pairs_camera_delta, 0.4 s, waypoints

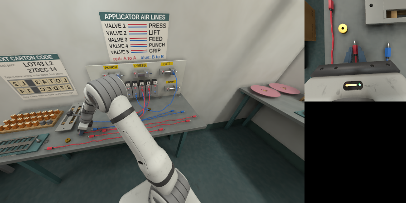R -480 210 690, -49 77 41, -25 -58 78, 15. Base. Head -29 37. Camera 601, 0 -80 -60

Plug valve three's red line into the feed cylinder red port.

position x=+5 y=-63 z=-31 rotation rx=+0.0 ry=+7.2 rz=+4.9 grip=-15 | base forward=+0 left=+0 turn_left=+0.0
